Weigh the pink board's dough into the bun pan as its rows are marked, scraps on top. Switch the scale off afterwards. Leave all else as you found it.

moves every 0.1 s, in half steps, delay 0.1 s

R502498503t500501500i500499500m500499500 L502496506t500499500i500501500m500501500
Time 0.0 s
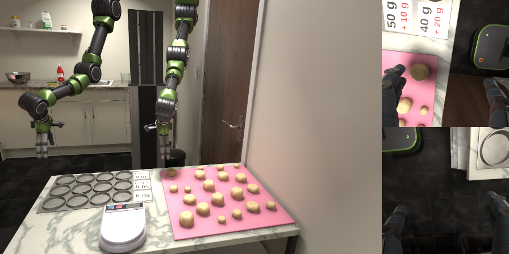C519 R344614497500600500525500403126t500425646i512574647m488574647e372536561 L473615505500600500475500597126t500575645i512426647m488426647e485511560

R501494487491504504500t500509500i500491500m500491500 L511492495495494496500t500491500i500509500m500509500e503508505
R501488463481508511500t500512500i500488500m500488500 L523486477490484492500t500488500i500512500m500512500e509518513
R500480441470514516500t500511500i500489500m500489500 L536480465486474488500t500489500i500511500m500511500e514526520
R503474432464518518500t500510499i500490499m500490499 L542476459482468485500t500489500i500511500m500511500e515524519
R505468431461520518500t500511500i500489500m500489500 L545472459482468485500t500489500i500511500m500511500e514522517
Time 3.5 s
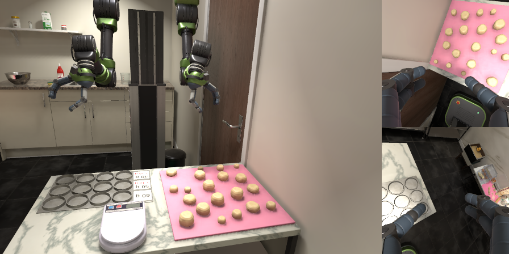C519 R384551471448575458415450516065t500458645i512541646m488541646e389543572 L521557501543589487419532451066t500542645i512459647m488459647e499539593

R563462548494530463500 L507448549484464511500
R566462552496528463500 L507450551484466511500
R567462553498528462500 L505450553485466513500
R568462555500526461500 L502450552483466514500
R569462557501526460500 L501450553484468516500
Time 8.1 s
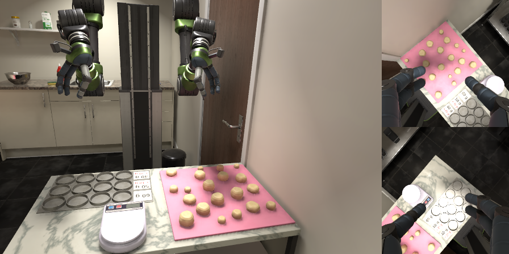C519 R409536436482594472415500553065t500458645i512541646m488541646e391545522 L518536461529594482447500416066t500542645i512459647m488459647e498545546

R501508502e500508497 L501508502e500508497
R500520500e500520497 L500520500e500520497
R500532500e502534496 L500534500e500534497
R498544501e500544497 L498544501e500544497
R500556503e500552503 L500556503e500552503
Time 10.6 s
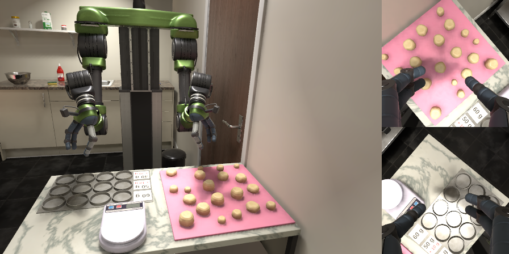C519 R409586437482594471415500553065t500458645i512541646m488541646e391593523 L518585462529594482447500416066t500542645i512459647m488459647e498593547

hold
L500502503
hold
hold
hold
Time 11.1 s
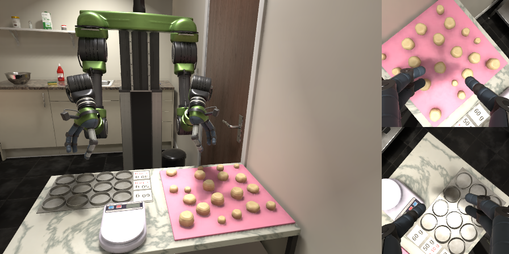C519 R409588437482594471415500553065t500458645i512541646m488541646e391596522 L519588462529594482447500415066t500542645i512459647m488459647e499596546

R514506495499500498500 L493510483501500502500t500507500i500493500m500493500
R531512485497498495500 L486520459503500505500t500511500i500489500m500489500
R556520475493496490500 L477534428506500513500
R576528466490494485500 L472544405511500519500
R590534461489492481500 L467552391514500524500
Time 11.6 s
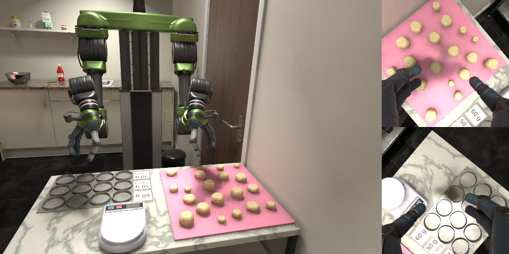C519 R413589435484594470415502553065t500458645i512541646m488541646e392596522 L517591456527595484447501415083t500551645i512450647m488450647e499595543

R595536458487490478500 L464556386516500526500
R597536457487490478500 L464556386513500525500
R595540458485490479500 L465558390513500525500
R595544461485492479500 L466560396512500524500
R590552461486492480500 L468564403511500522500
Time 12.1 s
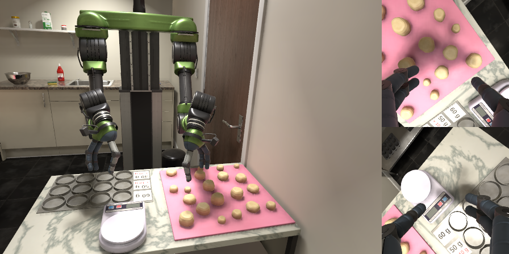C519 R433597425499592461413519546066t500458645i512541646m488541646e394596523 L509603433510599495447501415087t500553645i512448647m488448647e500587526

R581560465 L471572410
R567566470 L474578421
R545564481 L480578443
R526556492499500498500 L486568466
R510536498 L492544486
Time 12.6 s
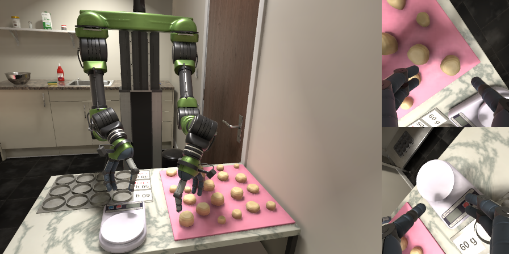C519 R449610417508590456414528542066t500458645i512541646m488541646e397596523 L503618414500600501447501415087t500553645i512448647m488448647e500577513

hold
L498506501498500501500
R500500503
L501500502
hold
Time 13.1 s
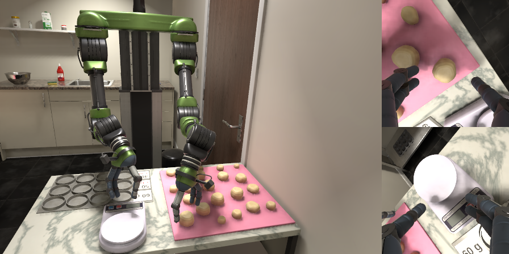C519 R451614416508589456414529542066t500458645i512541646m488541646e397596524 L502624412500600500447500415087t500553645i512448647m488448647e500576513

hold
hold
R500498500 L498496501
hold
L500498500
hold
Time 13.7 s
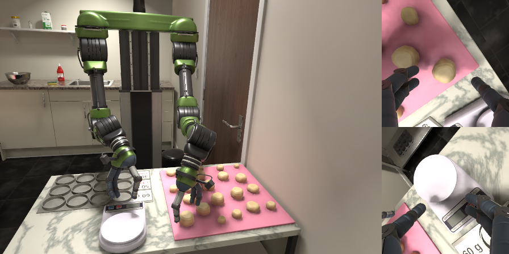C519 R451614416508589456414529542066t500458645i512541646m488541646e397596523 L502624412500600500447500415087t500553645i512448647m488448647e500576513

hold
hold
R500518503 L500520503t500495500i500504500m500504500
R500536503 L501540502t500487500i500512500m500512500
R500548503 L501548502t500487500i500512500m500512500
R500546503 L500540500t500487500i500512500m500512500
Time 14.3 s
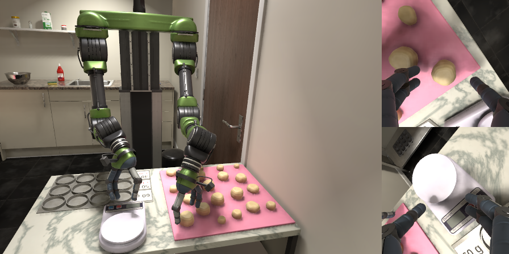C519 R451617416508589456414529542066t500458645i512541646m488541646e397596524 L502626412500600500447500415079t500548645i512452647m488452647e500576512

R500536503 L498524501t500488500i500512500m500512500
R500526503 Lt500488500i500512500m500512500
R500514503 L500502503t500490500i500512500m500512500
R498508501 Lt500498500i500501500m500501500
Lt500498500i500503500m500503500
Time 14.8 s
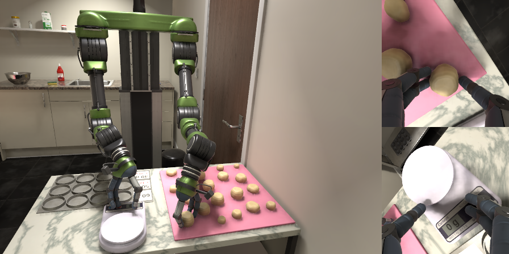C519 R451624416508589456414529542065t500458645i512541646m488541646e396597526 L502632412500600500447500415043t500530645i512470647m488469647e500576513

R498502501
R501490502
R501474502m500502501
R501450502
R498436501 Lt500498500
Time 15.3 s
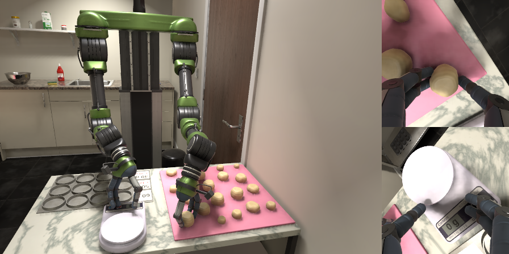C519 R451623416508590456414529542066t500458645i512541646m488541646e396597525 L502632412500600500447500415041t500529645i512472647m488470647e500576513

R498446501m500499500
R498468501m500499500
R500488503
hold
Lm500503499
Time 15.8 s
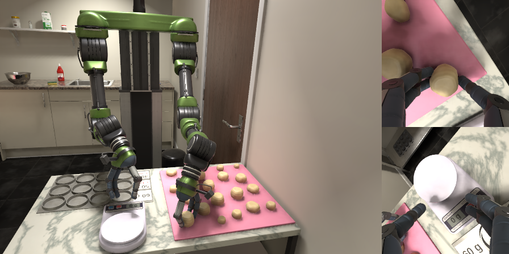C519 R451614416508589456414529542066t500458645i512541646m488541647e397596523 L502632412500600500447500415040t500529646i512472647m488470647e500576513

hold
hold
hold
R486492500 L498476501
R469484497504500499500 L493454500
R439482494514502502500 L470430492i500501500
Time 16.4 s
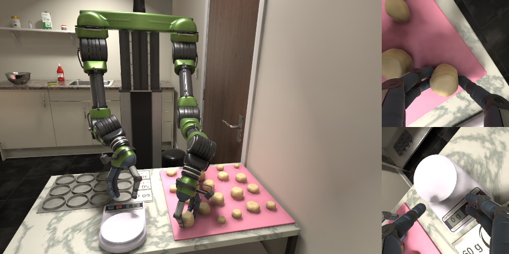C519 R451614416508589456414529542066t500458645i512541646m488541647e397596524 L502632412500600500447500415040t500529646i512472647m488471646e500576513

R414486489522502504500 L441422483500498500500
R396492487531504505500 L411432470500496500500
R388496486533504506500 L388452462500492500500
R386496487536504506500 L375474458500492500500
R386498487535504508500 L371486456499492498500
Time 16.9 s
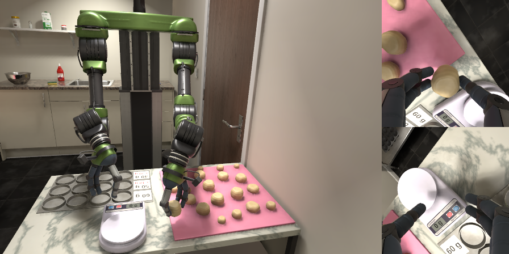C519 R434612414506595470414520548066t500458645i512541646m488541647e394594517 L490618407500600500448500414040t500529646i512472647m488471646e495573508

R386498487535504508500 L371494456499492498500
R389496488533504506500 L372498458500492500500
R394496489528504505500 L383506462
R403496490521502505500 L401516470
R419498493512502504500 L436526482
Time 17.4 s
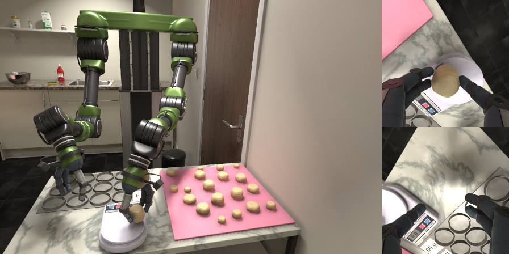C519 R410612412502600494415504553066t500458645i512541646m488541647e388589505 L463618398500600501453501412040t500529646i512473647m488471646e482561499

R438498495 L468530493
R464498498 L494522502
L501512504
R497498502 L502502506
hold
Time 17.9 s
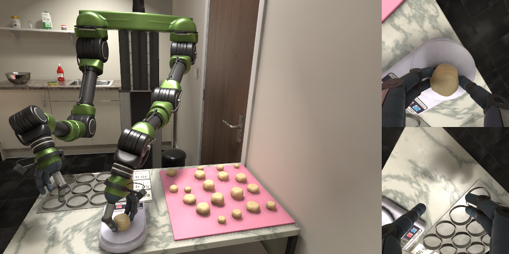C519 R397612411501600500416501554066t500458645i512541646m488541647e383587502 L454623395500600501454501411040t500529646i512473647m488471646e477553495

R500498503
hold
hold
hold
R503498505 L505498507
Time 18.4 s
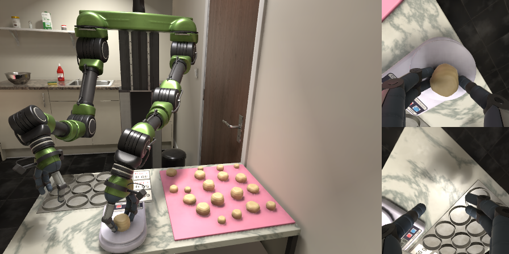C519 R397612411500600500416500554066t500458645i512541646m488541647e383587502 L454623395500600500454500411040t500529646i512473647m488471646e477553495

hold
L503498508
hold
hold
hold
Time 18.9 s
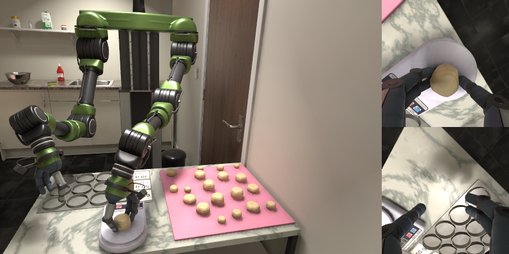C519 R397612411500600500416500554066t500458645i512541646m488541647e383587502 L454623395500600500454500411040t500529646i512473647m488471646e478554496

R501496502t500496500i500504500m500504500 L502496503
R504494502t500488500i500511500m500511500 L502490503t500504500i500495500m500496500
R514494500t500489500 L502470503t500516501i500484501m500485501
R528496495i500508500 L505450507t500523500i500477500m500479500
R551498489 L517442520i500480500m500482500
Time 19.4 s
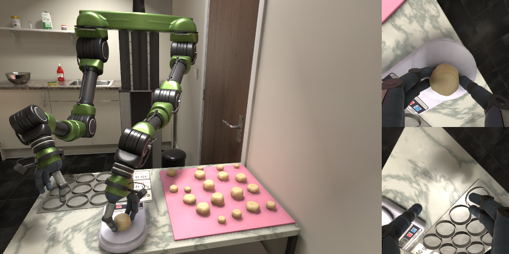C519 R398612411500600500416500554082t500449645i512549647m488549647e384587502 L454622395500600500454500411049t500533646i512468647m488466647e478554496

R570498485 L534450535i500488499
R585498482 L553464551500502500500
R591496480 L568476565
R593496479 L580486576500504500500t500501500
R594498481 L589494584500506500500
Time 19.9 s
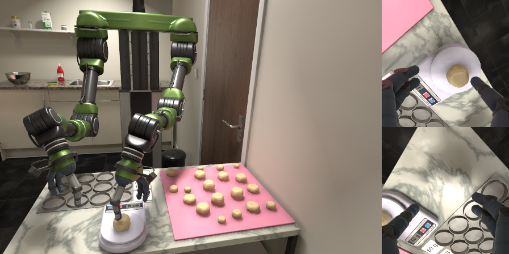C519 R411612407500600500416500554088t500447645i512552647m488552647e389584498 L462613402500600500453500412086t500552646i512449647m488449647e482566503

R596498479 L592496589500506500500
R596498479 L596498592500506500500
R596496479 L596500592502506499500
R593498479 L596504592502506499500
R593498479 L595508590502506499500
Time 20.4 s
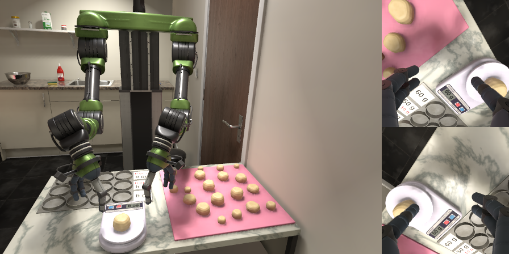C519 R431612402500600500416500554088t500447645i512552647m488552647e398579493 L481612420500600499449499414087t500553646i512448647m488449647e491582518

R591498480 L594514588500506500500
R584502480 L587528583
R575506484 L576540574
R558512489 L553550555
R540514491 L533552533
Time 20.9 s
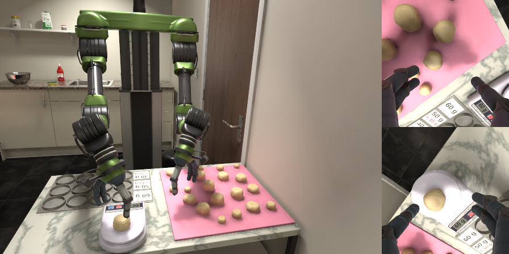C519 R450612397500600500416500554088t500447645i512552647m488552647e407572487 L500616437500600499447499416087t500553646i512448647m488449647e498591533

R522512497 L513538515
R509506499
hold
hold
hold
